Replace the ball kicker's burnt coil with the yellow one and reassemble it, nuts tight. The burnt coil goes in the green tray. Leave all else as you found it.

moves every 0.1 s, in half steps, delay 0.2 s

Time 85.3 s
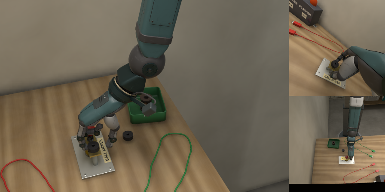C538 R472661414500600500401500485020t517525624i516576626m506543574e527525426

R518500435500488500500
R557500467500492500500t511508500i500501500
R557500515500502500500t509511500
R527498563500512500500t503503500
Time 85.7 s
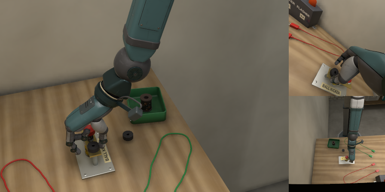C538 R468661406500600500402500481022t512519624i515569625m506543574e528526422

R479500566500514500500t499500500
R444504539i499490499
R443500487500498500500t499499500i500491499
R474498439500490500500i500498500
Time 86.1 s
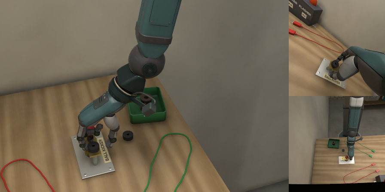C538 R470661415500600500401500486018t516525624i515573626m506543574e527526427

R520498436500488500500
R557500467499492502500t511508500i500501500
R557500515499502502500t509511499
R526500564500512500500t502503500
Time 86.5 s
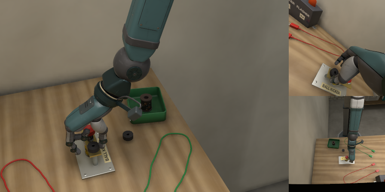C538 R467661407501600500402501481025t509516625i515569625m506543574e528527423

R479500566500512500500
R445504537501508498500t498499500i499490499
R443500487500500500500i500491499
R473500440500490500500i500498500
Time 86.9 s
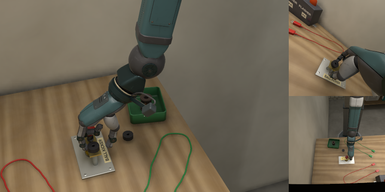C538 R472661414500600500401500486020t517525624i515576626m506543574e527525426

R520500436500488500500
R557500467500492500500t511508500
R557500515500502500500t509511500
R527500563500512500500t502503500
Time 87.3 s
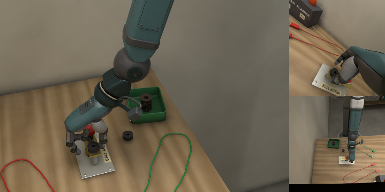C538 R467661407500600500402500481025t509516624i516569625m506543574e528528423

R501500569500514500500
R500502549
R502500521t499499500i499488498
R502500504i500493498
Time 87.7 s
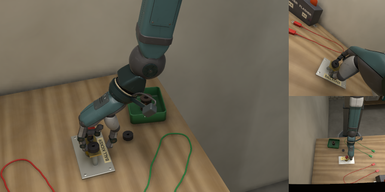C538 R473661414500600500401500486021t516525624i516579627m506543574e527525426

Ri499497499
Ri500501500
Ri500502501
R499500502
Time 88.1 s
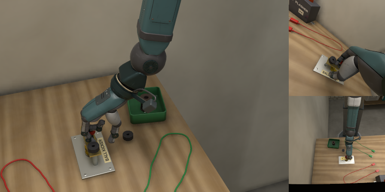C538 R473661416500600500401500487016t516524624i515567624m506543574e527525427

hold
hold
hold
R461500493
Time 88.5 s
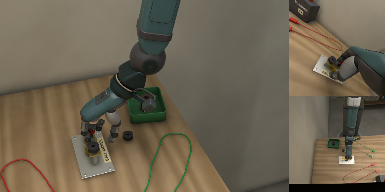C538 R473661417500600500401500487017t515524624i515569625m506543574e527525428

R431500484
R453500473500496500500
R499498463500492500500
R510498454499492502500
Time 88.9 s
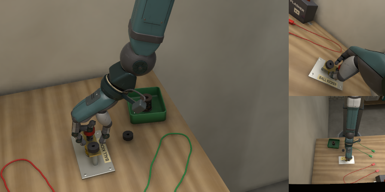C538 R466662415500600500401500487017t515524624i515569625m506543574e527527427

R505498450499492502500t508503500
R530498470499494502500t511509500
R559500499t508512499
R544502528500504500500t502505500
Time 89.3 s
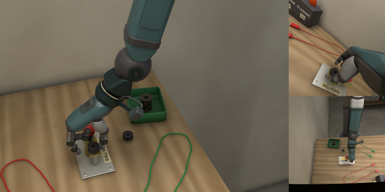C538 R467661406500600500402500481024t513517625i515569625m506543574e528527422

R504500539500508500500t499500500
R494502547500510500500t497498500
R498502552501510498500
R471500536t499499500i499491499
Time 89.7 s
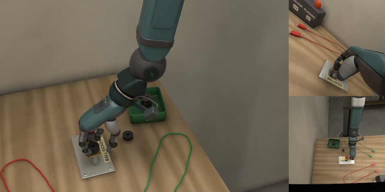C538 R473661409499600500402499482018t517526624i516575626m506543574e528525423

R439500504i500491498
R457502475500498500500i500498499
R496500461500494500500i500501500
R507498454500492500500
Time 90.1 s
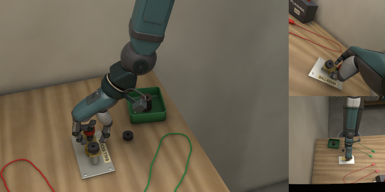C538 R465661415500600500401500486017t515524624i515568625m506543574e527528427

R504498452499492502500t508503501
R532500468499494502500t511508500
R561502496t509512499
R544500528500502500500t503506499
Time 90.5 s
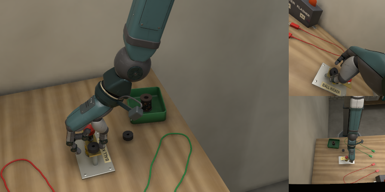C538 R467661407500600500402500481025t512517625i515570625m506543574e528527422

R502498543500508500500t499501500
R491500548500510500500t498499500
R498502552500510500500t498498500i499493499
R471500536i500491499
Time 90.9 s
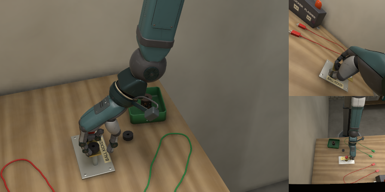C538 R473661409500600500402500482019t517526624i516575626m506543574e528525423

R439500504i500491499
R455500474500498500500i500498500
R496500461500494500500i500501500
R509500455500492500500
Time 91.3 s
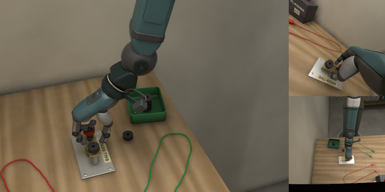C538 R466661416500600500401500487017t516524624i515569625m506543574e527527427

R507500451500492500500t509503501
R532500468500494500500t512508500
R559500495t512513500
R543500525500504500500t503506499
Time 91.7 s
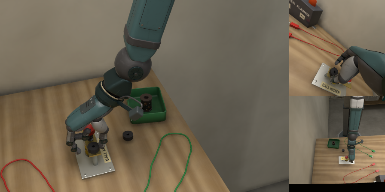C538 R466662408500600500402500481027t507515624i515569625m506543574e527528423

R503498541500508500500t499501500
R492500550500510500500t497498500
R494500559500512500500
R468502543i497493499
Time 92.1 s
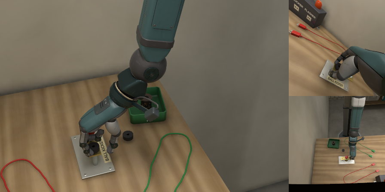C538 R473661409500600500402500482016t518526624i518571626m506543574e528525423

R438500508i499491499
R457500475500496500500i500497500
R497500459500492500500i500499500
R510500454500490500500i500501500
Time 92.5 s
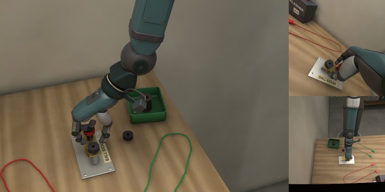C538 R466662416500600500401500487017t515524624i515570625m506543574e527527427

R507500451500490500500t510502501
R535500466t516504501
R562500492t519510501
R543500525500504500500t508507499
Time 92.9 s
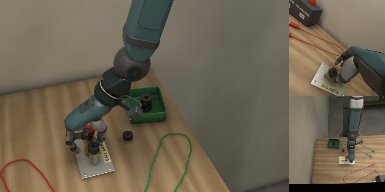C538 R466662408500600500402501481025t502516624i515569625m506543574e527528423

R503498546500508500500t499501500
R491500552498510499500
R499502558498512499500t496499500i498497499
R490498542t498499500i498491499
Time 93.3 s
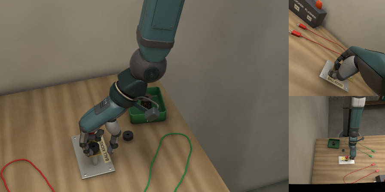C538 R472661410499600500402499482019t518525624i517575626m506543574e528525424

R475488512i500491499
R482474495i500497500
R511464495i501500500
R548470504500498500500i500501500
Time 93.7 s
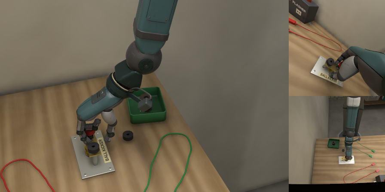C538 R470660416500600500401500487017t515524624i515569625m506543574e527525427

R574488512
R571512532500504500500
R552528555500510500500
R533536569501514498500
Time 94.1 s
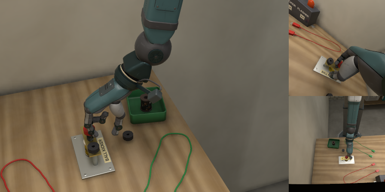C538 R480655417499600500401499487017t515524624i515569625m506543574e529518428

R520534572499516497500
R513530565500514500500
R509524550500512500500
R504514529
